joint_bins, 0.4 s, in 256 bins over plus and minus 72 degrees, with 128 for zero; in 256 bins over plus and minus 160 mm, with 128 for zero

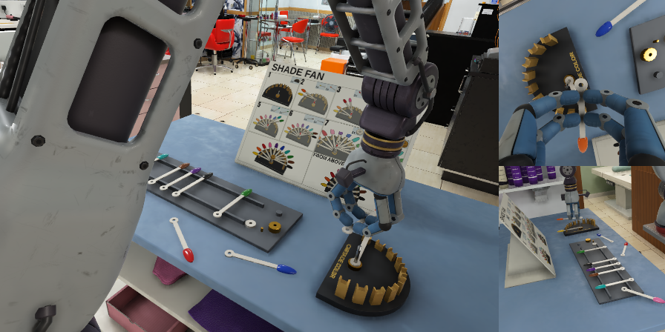R joints 18 22 112 0 47 -89, 770 -150 80, 0 1 -100, 33 94 1, 4, tips 18 -10 130, 18 10 130, -18 10 130, -18 -10 130. Torso joints 361. Base. Camera 267 -215 437, 76 45 -48, 54 -84 6

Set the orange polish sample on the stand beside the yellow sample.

132 131 127 128 125 126 0 128 128 128 128 128 128 128 128 128 128 128 128 128 128 128 128
